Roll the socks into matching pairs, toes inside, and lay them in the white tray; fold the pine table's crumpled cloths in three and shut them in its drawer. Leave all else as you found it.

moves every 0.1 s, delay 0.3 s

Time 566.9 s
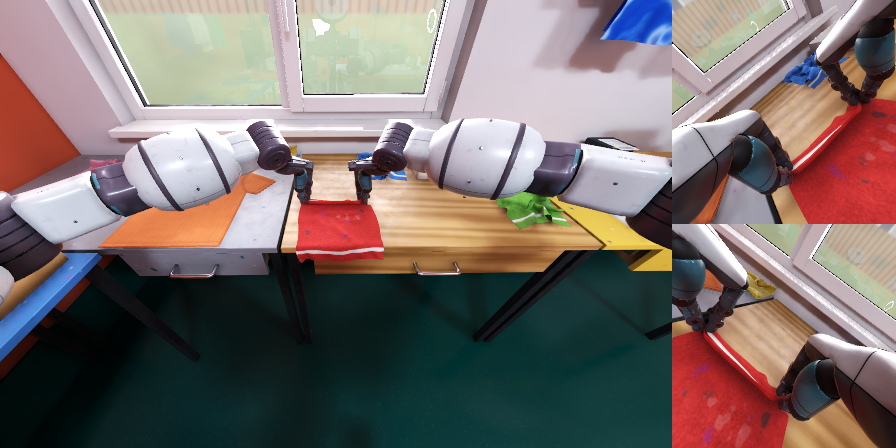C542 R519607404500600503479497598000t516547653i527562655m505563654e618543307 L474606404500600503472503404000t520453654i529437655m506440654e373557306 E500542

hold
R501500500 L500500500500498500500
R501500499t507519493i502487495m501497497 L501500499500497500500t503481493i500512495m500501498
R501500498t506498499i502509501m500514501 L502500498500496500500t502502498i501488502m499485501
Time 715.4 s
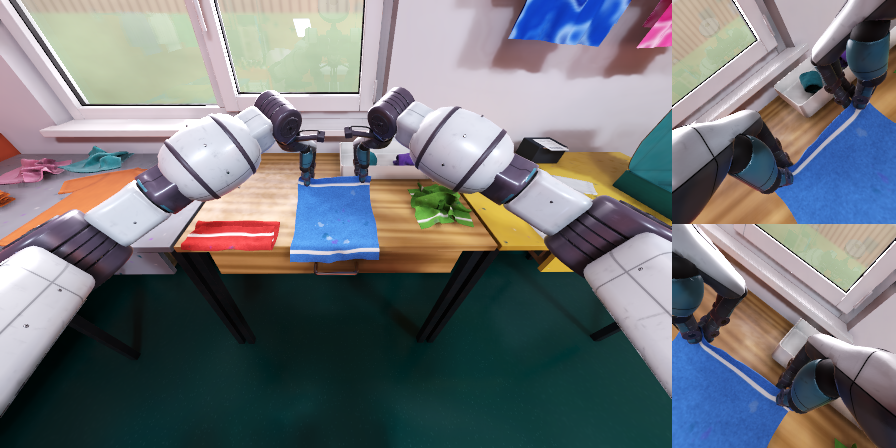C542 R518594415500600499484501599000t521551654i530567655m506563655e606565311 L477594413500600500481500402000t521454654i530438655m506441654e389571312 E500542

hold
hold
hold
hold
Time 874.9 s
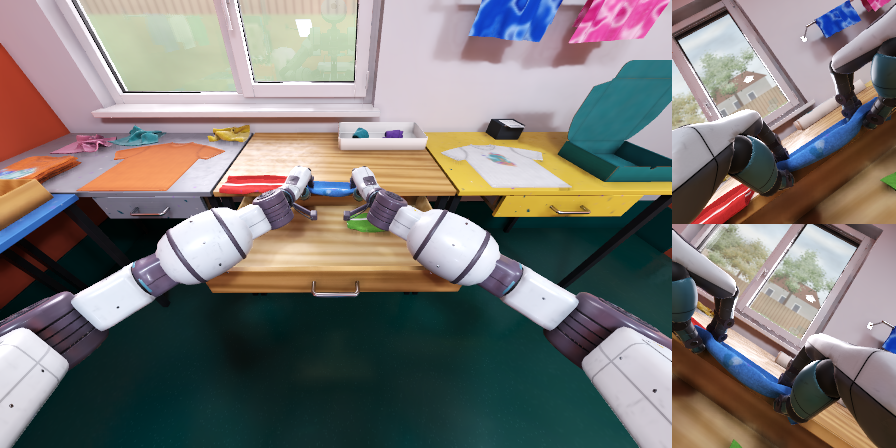C542 R514611420489574566488433574004t522542654i530566656m506567655e612601289 L475610421512575565486567427003t522455654i530432655m505432655e377598290 E500542

Rt500512497
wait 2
R500498498 L499498498
R500494495 L500494495
R500489491m500495498 L500489491
R500485488 L501486488
R502483483 L502484483
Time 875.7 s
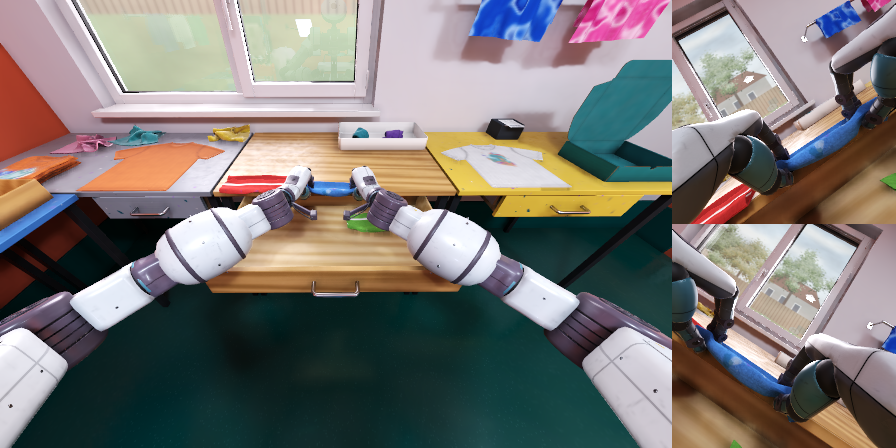C542 R514610420489575566488433574002t523543654i531566656m506566654e612601289 L475610420513575565486567427002t521454654i530432655m505432655e376598290 E500542

R503484479499500500500e515491496 L504484479499500500500e491492498
R506487477498500499500 L506486477497500501500
R509490478497500499500 L509489478497500501500
R512495479 L512495480497500500500
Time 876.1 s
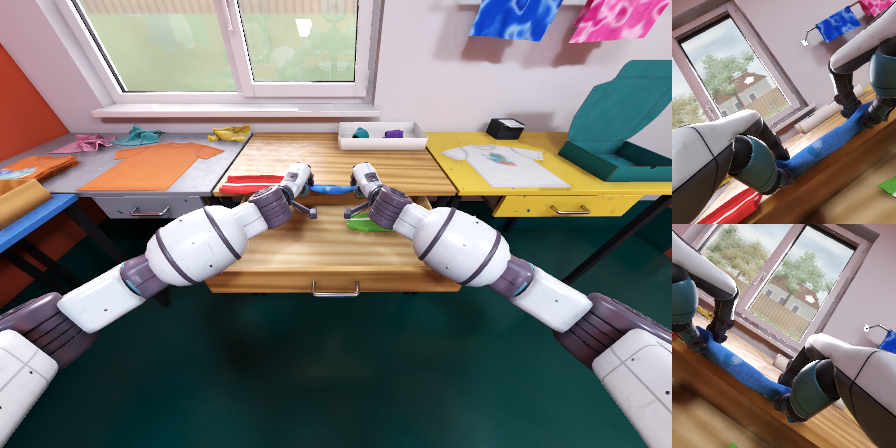C542 R515604412489575565488434574001t523543654i531565655m505565654e616599287 L476603413512575565486566426000t521454654i530433655m505433655e373595289 E500542

R515500481497500500500 L515500481498500500500
R519503483 L520502483498500501500e508504504
R523503485 L524504485e512505507
R526505487498500499500 L526504488498500500500e515507508
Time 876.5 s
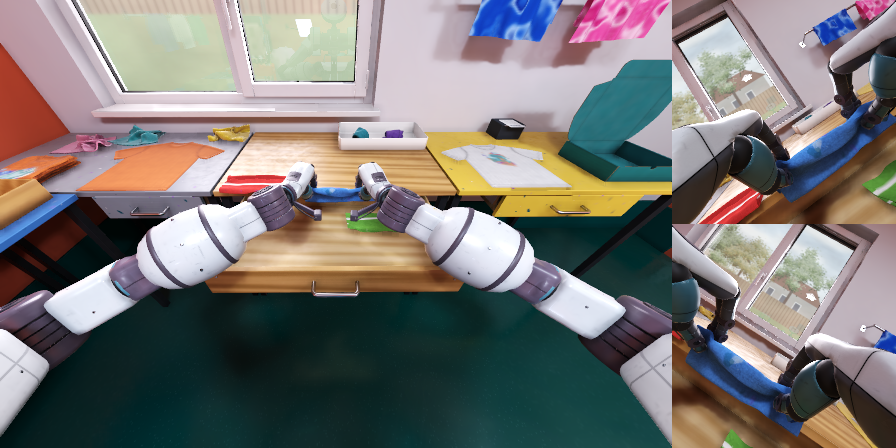C542 R519601403490577563488436576001t523543654i531565655m505565654e623596283 L481600404512577562486563424000t521454654i530433655m505433655e373595289 E500542

R525506490 L526507490498500500500e517508508
R524507495498499500500 L524508494498500501500
R523510497497500500500 L523511497497500501500
R523514499496500499500e515490489 L523513499497500500500
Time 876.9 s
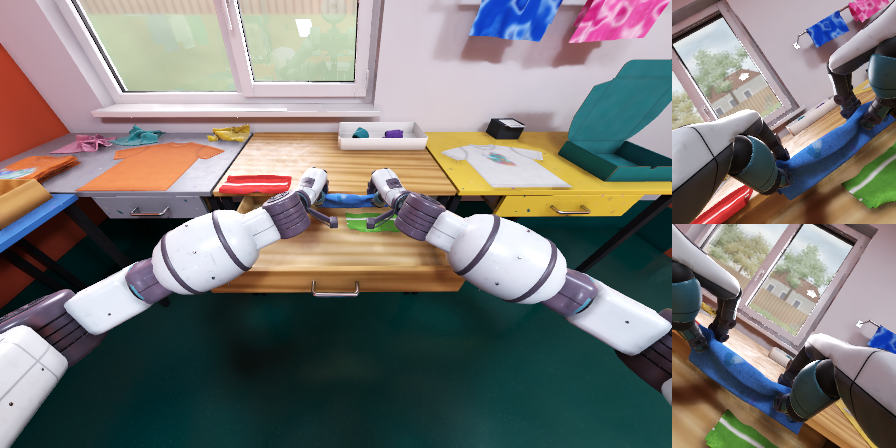C542 R530603398490579561488438578001t523543654i531565655m505565654e632593275 L491602398512579560485561422000t521454654i530434655m505433655e378598292 E500542

R522517499496500499500e514490490 L522516500497500500500
R521518500496500499500 L520519500496500501500
R517520500495500500500 L517520501495500501500
R513520502495500499500 L513520501495500501500e512503505
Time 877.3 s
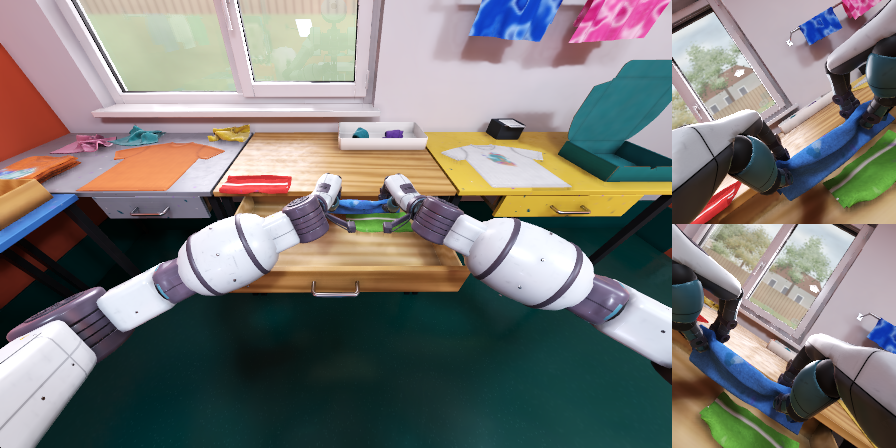C542 R539609397491581557487442580001t523543654i531565655m505565654e638589270 L501608397511581557485558420000t521454654i530434655m505433655e387601295 E500542

R509519503495500499500 L509519503495500501500e509501505
R506515503496500499500 L505515503496500501500e507501503
R504511502497500499500 L503512502497500500500e505501502
R502506501 L502505501498500500500
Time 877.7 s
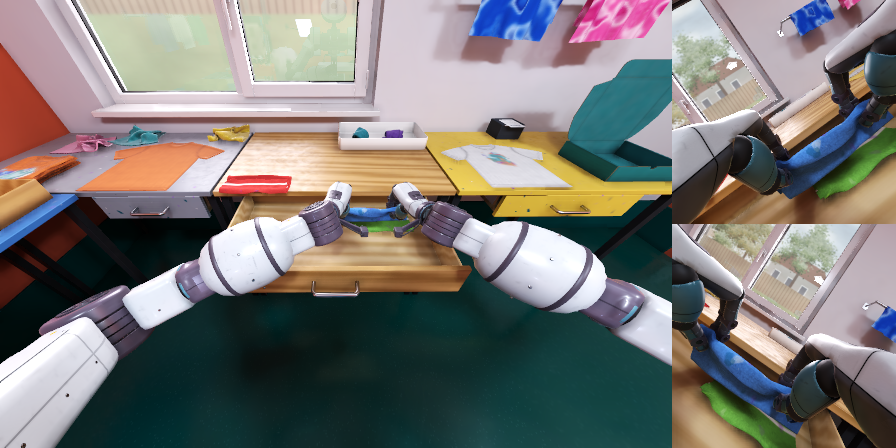C542 R545617397491585552487448584001t523543654i531565655m505565654e640588268 L506616397509585551484552416000t521454654i530434655m505433655e393603297 E500542

R500502500499500500500
R500500500
hold
hold
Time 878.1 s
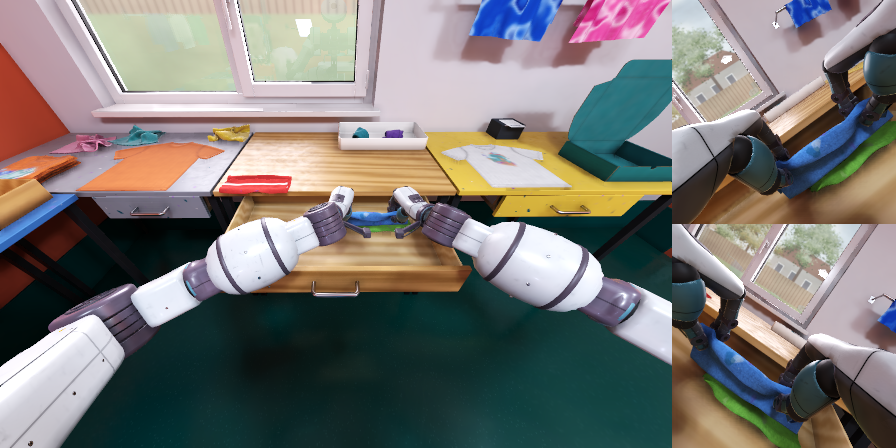C542 R546620397492587549486450586001t523543654i531565655m505565654e640588268 L507619398509587549484549415000t521454654i530434655m505433655e394603298 E500542

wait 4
R500502500 L500502500
R500504500 L500504499
R500507499499500500500 L500507499499500500500
R500508498 L499508498
R500510497498500500500 L500509497498500500500
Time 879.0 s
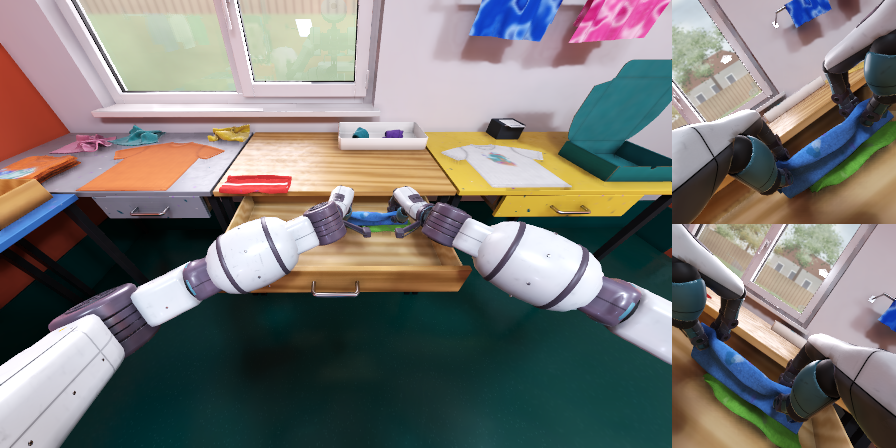C542 R546621397492587549486450586001t523543654i531565655m505565654e640589268 L507620398509587548484549415000t521454654i530434655m505433655e394604298 E500542

R500510496498500499500 L500510496
R500509496498500499500 L500509496498500501500
R500508495497500500500 L499509495497500501500
R500507494497500500500 L500507494497500500500
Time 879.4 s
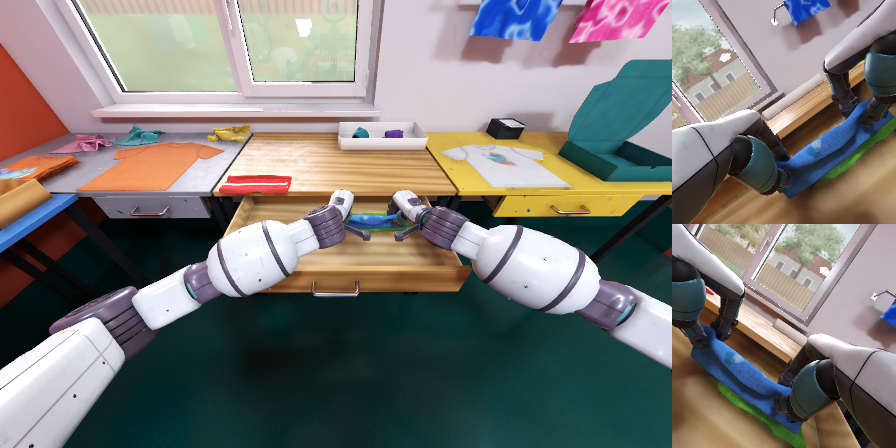C542 R546624396492588547486452587001t523543654i531565655m505565654e640589268 L507623397509588547484548414000t521454654i530434655m505433655e394605297 E500542

R500507492497500499500 L500507492497500500500
R500507491497500499500e503495500 L500506491497500501500
R500505491496500499500 L500505491496500501500
R500503491496500499500 L500504491496500501500e498497501
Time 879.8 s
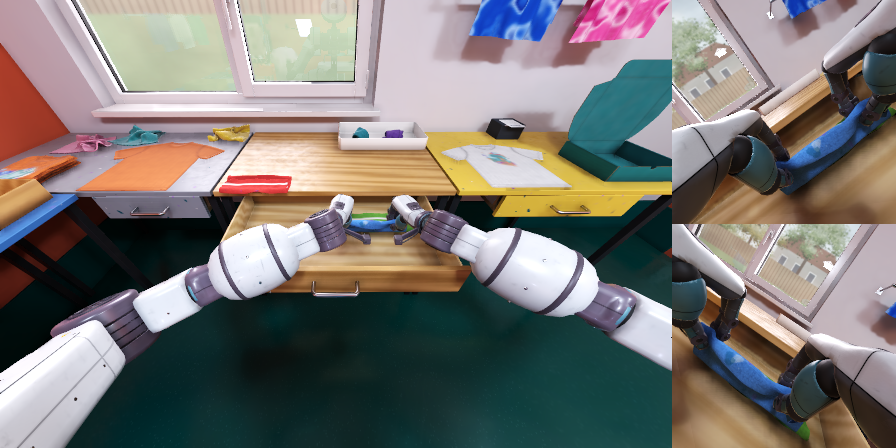C542 R546628394492590544486455588001t523543654i531565655m505565654e640590267 L507627394508590544484544412000t521454654i530434655m505433654e394606296 E500542

R500503490496500500500 L500503491496500501500e497496501
R500503490496500500500 L500503490496500500500e498498500
R500503490496500499500 L500502489496500500500e499499500
R500503490496500499500 L500503490496500501500
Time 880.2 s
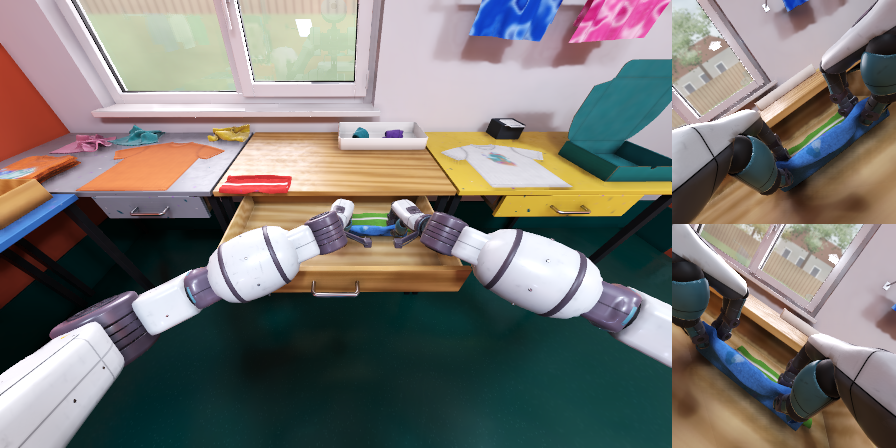C542 R546630390494592539486460591001t523543654i531565655m505565654e641587267 L507629390507592539483540410000t521454654i530434655m505433654e393605296 E500542

R500503490496500499500 L500503491496500501500
R500504491496500499500 L501504490497500501500
R500504491497500499500 L500504490497500501500
R500505491497500500500 L500505491497500500500
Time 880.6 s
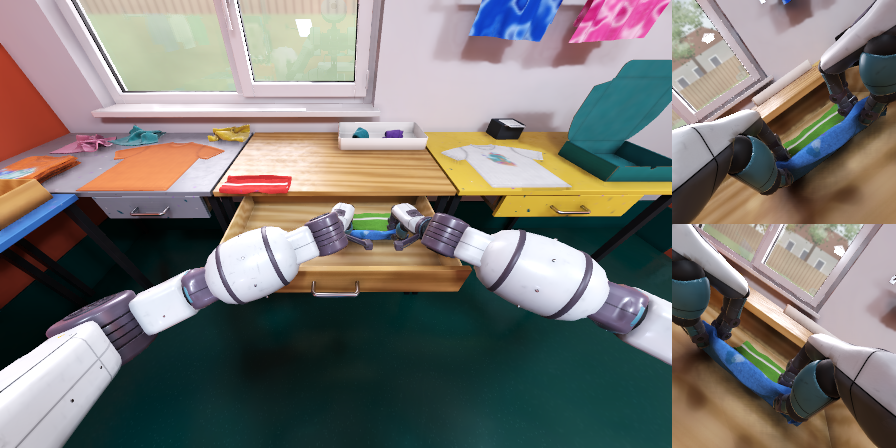C542 R546632385494594534485465593001t523543654i531565655m505565654e642586266 L507630386506594534483534408000t521454654i530434655m505433654e393605296 E500542

R500505491497500500500 L500505491497500500500
R500506492 L500506491497500501500
R500505492498500499500 L500505493497500501500
R500504494 L500504495
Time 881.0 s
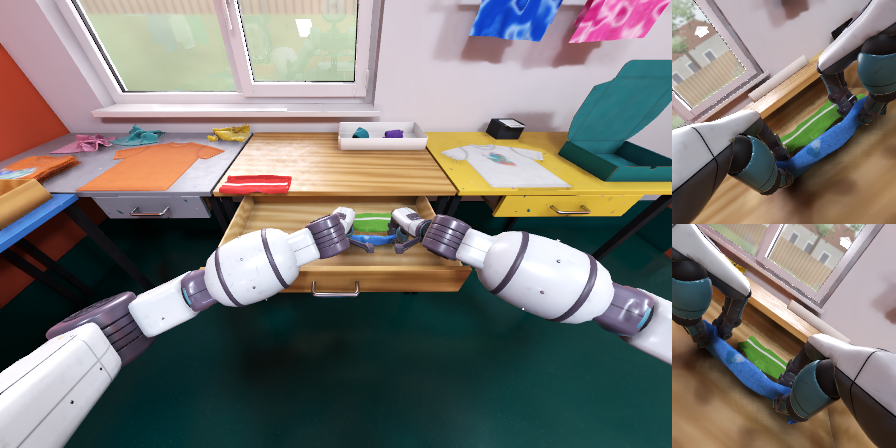C542 R546633381495595530485470594001t523543654i531565655m505565654e643586266 L507632382506595530483530406000t521454654i530434655m505433654e393606295 E500542

R500503496498500500500 L500503496499500500500
hold
hold
hold
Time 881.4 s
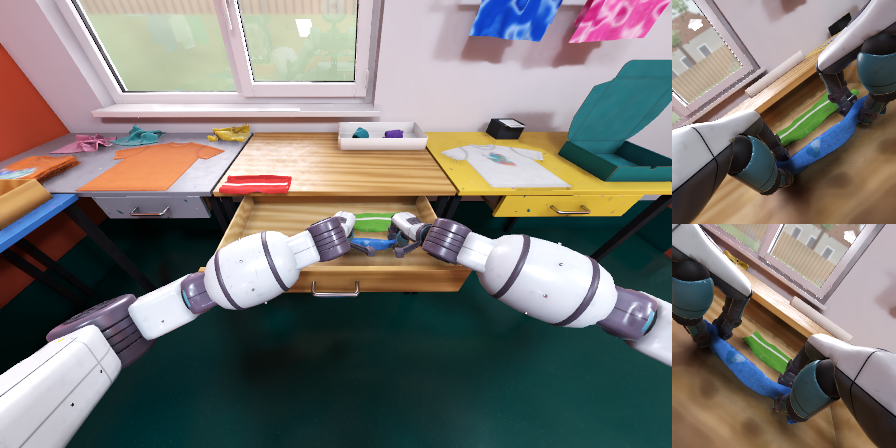C542 R546635378496596528485472595001t523543654i531565655m505565654e643586265 L507634379505596527482527405000t521454654i530434655m505434654e393607294 E500542

R499501499t499509497i499494498m501500499 L500501500t502490497i499505498m501501499
R498502497t499498499i499507500m500510501 L500502499499500500500t501502499i500493500m500491500
R498502496498499499500t499486500i499521500m500522501 L500502499498500500500t501516499i500480500m500481500
R498500496497499499500t499481500i499524500m500518500 L500500498498500500500t501521499i500480500m500484499
R498499496496500499500i500520499m500516499 L501499496497500501500t500518500i500482500m500484500e500495504
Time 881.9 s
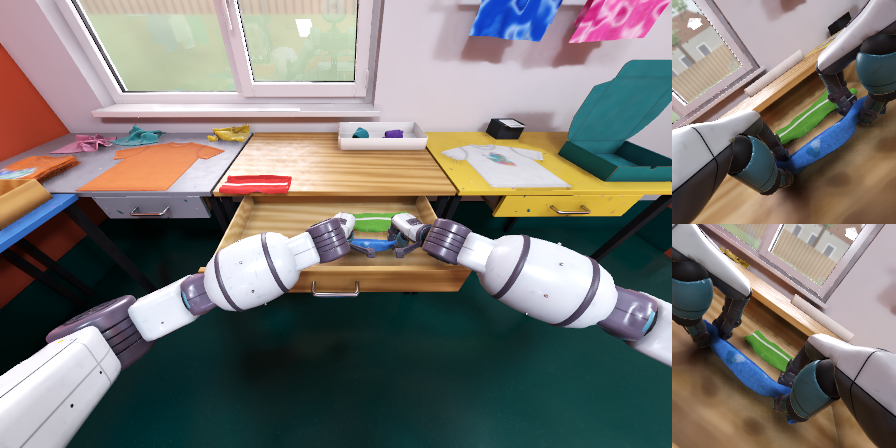C542 R545636378495596527485473595002t523543654i531565655m506566654e643586265 L507635378505596526482527405001t521454654i530433655m506433654e393607294 E500542

R498500494496500500500i500509499 L502500494495500501500
R499499492495500500500m500505500 L502499493495500501500
R500499491495500499500 L501500490494500501500
R499498490494500499500 L501498489494500501500
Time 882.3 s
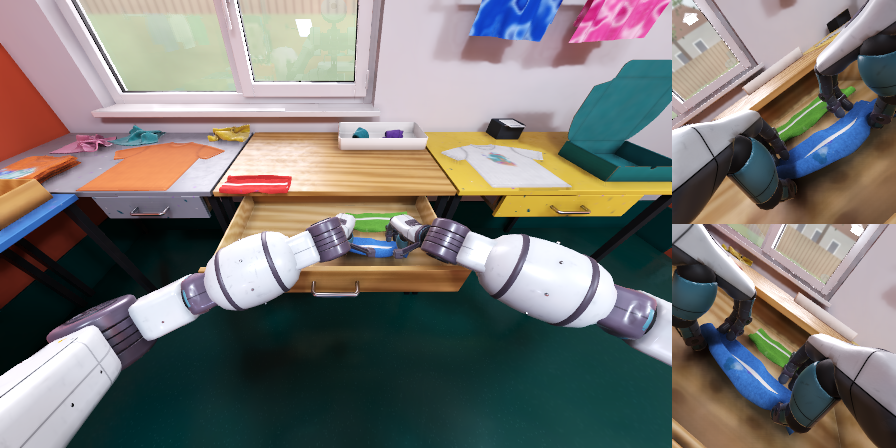C542 R545636376496597522484477596043t521526653i530590655m506588654e643586266 L507635377504597523482523404042t521474653i530411655m506412654e393606295 E500542

R499498490494500499500 L500497490494500501500
R499497493494500499500 L500496494495500501500
R499495497495500499500 L500495497495500501500
R499491500495500499500e499491509 L501491500495500501500
